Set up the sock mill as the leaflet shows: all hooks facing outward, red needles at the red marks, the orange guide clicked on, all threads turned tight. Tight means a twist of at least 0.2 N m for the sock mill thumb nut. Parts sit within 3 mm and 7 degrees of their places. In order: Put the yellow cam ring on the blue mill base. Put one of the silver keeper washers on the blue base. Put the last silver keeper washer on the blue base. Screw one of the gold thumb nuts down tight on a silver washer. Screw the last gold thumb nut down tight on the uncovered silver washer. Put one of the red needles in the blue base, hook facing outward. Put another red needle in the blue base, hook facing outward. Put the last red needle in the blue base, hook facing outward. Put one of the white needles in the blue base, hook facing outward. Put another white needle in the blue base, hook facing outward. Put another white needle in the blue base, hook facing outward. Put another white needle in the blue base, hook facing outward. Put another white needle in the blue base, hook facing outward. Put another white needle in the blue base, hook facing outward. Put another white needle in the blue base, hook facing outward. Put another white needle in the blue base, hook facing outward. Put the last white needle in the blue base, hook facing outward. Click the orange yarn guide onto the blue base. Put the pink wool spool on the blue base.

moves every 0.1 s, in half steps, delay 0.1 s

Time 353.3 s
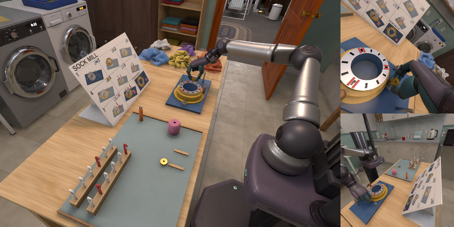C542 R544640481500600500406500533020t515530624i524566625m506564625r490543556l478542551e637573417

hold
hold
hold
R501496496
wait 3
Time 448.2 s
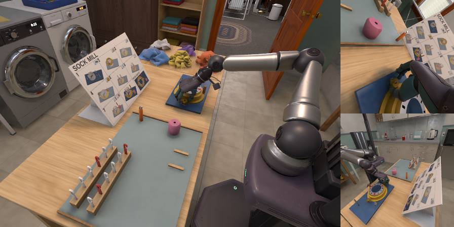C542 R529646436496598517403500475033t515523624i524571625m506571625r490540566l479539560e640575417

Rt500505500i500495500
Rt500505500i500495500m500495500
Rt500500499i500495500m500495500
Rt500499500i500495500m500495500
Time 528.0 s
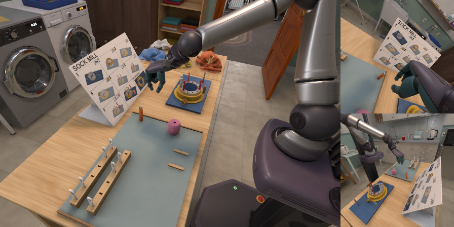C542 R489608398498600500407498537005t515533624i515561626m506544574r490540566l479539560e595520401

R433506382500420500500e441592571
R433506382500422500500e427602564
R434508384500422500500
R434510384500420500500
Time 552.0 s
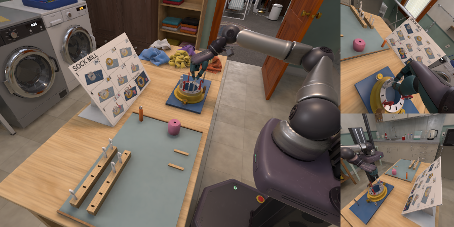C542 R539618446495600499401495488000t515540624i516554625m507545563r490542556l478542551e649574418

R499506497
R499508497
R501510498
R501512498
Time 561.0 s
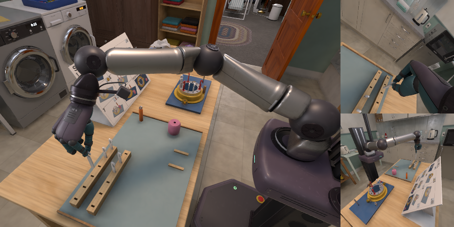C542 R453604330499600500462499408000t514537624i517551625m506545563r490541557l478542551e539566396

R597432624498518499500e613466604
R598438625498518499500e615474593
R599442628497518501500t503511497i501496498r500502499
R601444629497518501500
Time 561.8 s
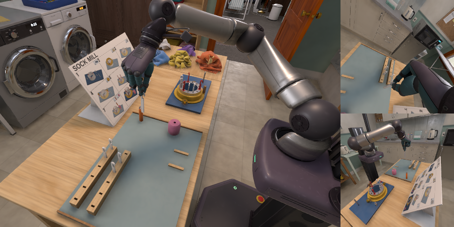C542 R487585374498600498443497418000t515537625i517551625m506545563r490543556l478542551e583559423

R603464633498518499500e625506527
R603470633500518500500e620510519
R603476633500520500500e617516512
R603482633499518502500
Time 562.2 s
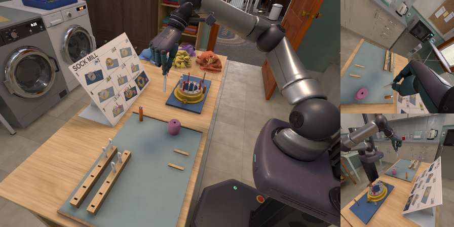C542 R505580397497600498434496425000t515537625i517551625m506545563r490543556l478542551e604560426

R604490634497518501500
R604498634498518499500e597522496
R603508633500518500500e587526494
R601522632500518500500e578532493
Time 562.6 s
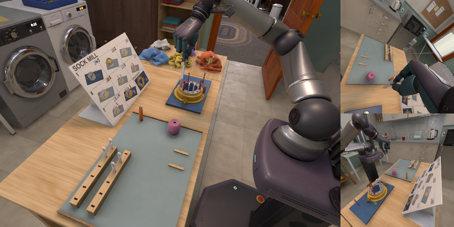C542 R523579420496600497426495433000t515537625i517551625m506545563r490543556l478542551e622564426

R597542627500518500500e572536491
R595562620500516500500e564542491
R581586604500512500500e557552491
R566608581500508500500e546564493
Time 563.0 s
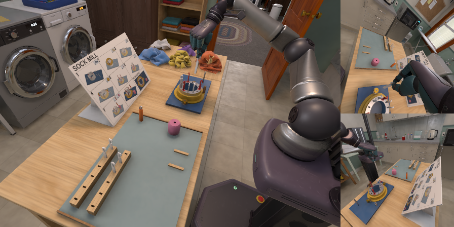C542 R539589442495600496420494441000t515537625i517551625m506545563r490543556l478542551e634572424

R543618554500506500500t503511496i500497498e536568493
R524614529e525562495
R510596510e517552497
R504576501e509542497
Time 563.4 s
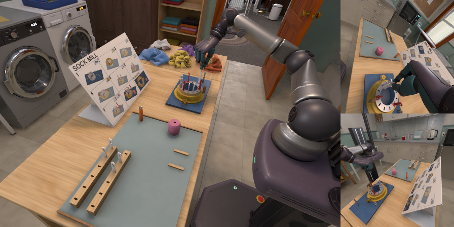C542 R545608449495600496418493443000t515537624i517551625m506545563r490543556l478542551e639583423

R501554498
hold
hold
hold
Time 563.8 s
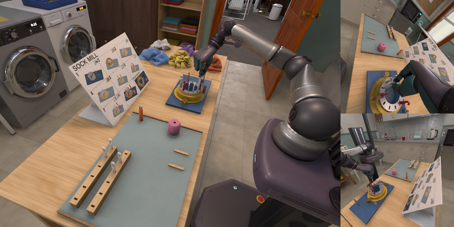C542 R545615449495600496418494443000t515537624i517551625m506545563r490543556l478542551e640587423

hold
hold
hold
R499498494
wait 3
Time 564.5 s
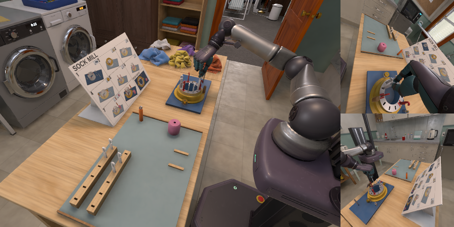C542 R545615449495600496418494443000t515537624i517551625m506545563r490543556l478542551e640587423

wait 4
R499506497
R499510494
R499512494
hold
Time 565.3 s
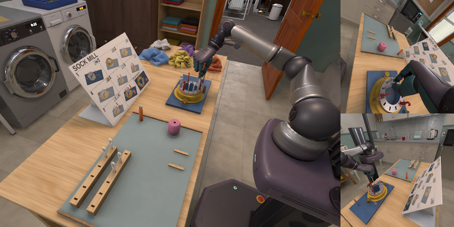C542 R545617448495600496418494443000t515537624i517551625m506545563r490543556l478542551e640587423

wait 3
R499500497
R499500497502500501500
R499502497
R501504498
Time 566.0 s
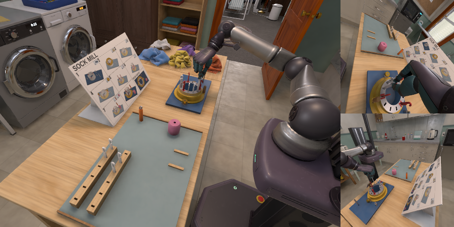C542 R545618448495600496418494443000t515537624i517551625m506545563r490543556l478542551e640587423

R502508497
R502510497
R501512498
R499512497
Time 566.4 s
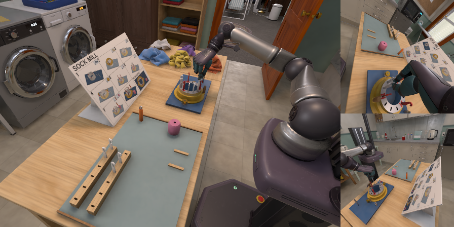C542 R545619448494600497418494443000t515537624i517551625m506545563r490543556l478542551e641588422

R499512497
R499512497
R501512498
R501512498
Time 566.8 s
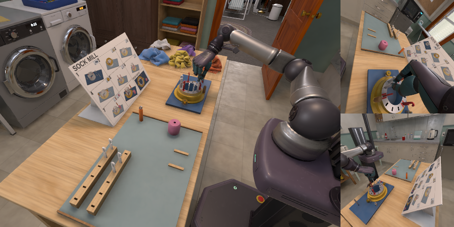C542 R545622448494600497418494443000t515537624i517551625m506545563r490543556l478542551e641589422

R501512498
R501514498
R499514497e501514498
R501512496e501514498
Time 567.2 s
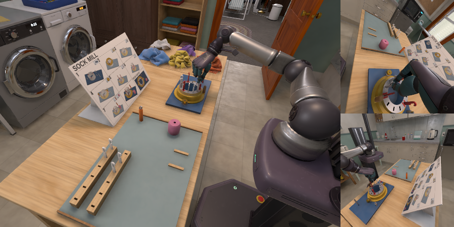C542 R545624449494600497418494443000t515537624i517551625m506545563r490543556l478542551e641591422

R501508496
hold
hold
Rt502510497i500498499
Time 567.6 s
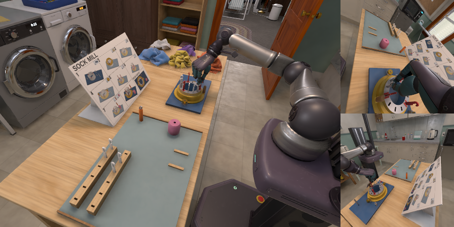C542 R545626448494600497418494443000t515537624i517552626m506545563r490543556l478542551e641592422

R501498498t501504499i500499500
R501496498t500499500i500501500
R501492498t500497500i500502501
R499474497t500495500i499504501
R498454496t501492499i498516501m500499504r500498504l500499503
R489436488500502500500t500493500m500499506e491468506
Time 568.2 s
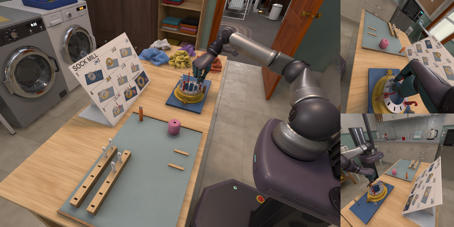C542 R545623448494600497418494443001t515533624i516554626m506545563r490543556l478542551e641591422

R475430473500506500500t500499500i499508500r500498507l501498506e492468504
R450436446500518500500t499504500i500499499l500499504e492466504
R428450422500532500500m500500502l500500503e496464502
R413466404500552500500t500503500m500500502r500500502l500500502e501450498
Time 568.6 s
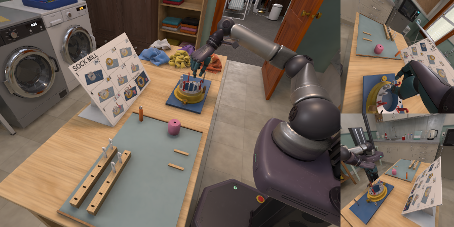C542 R537611441495600497413494451007t515532624i515563626m507544569r490541563l478540557e639584423

R409476399500568500500i500498499m500500502r500500502e503432495
R411484400500578500500m500500502r500500502e493406493
R411490403500582500500i500499500m500500502r500500502l500500501e475380490
R415496405500580500500m500500502e450358485
